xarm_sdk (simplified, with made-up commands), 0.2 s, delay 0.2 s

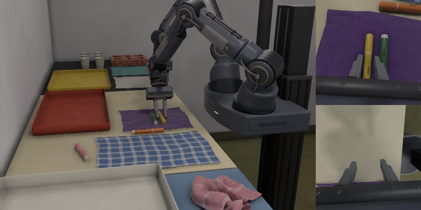R 340 -284 88, 0 0 -100, -100 3 0, 52. L 384 -45 19, 1 50 -87, 100 -2 0, 24. Base. Camera 676 1340 528, -19 -93 -31, -98 20 0
right.set_servo_cartesian([339.5, -284.5, 88.3, 179.9, -0.1, -91.4])
right.set_gripper_position(399)
left.set_servo_cartesian([383.7, -45.0, 18.5, 179.8, -30.0, 88.8])
left.set_gripper_position(183)
base.move(0.0, 0.0, 0.0)

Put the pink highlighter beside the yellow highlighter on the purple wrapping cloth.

right.set_servo_cartesian([339.4, -284.5, 88.2, 179.9, -0.1, -91.5])
left.set_servo_cartesian([383.7, -50.0, 27.2, 179.8, -30.1, 88.8])
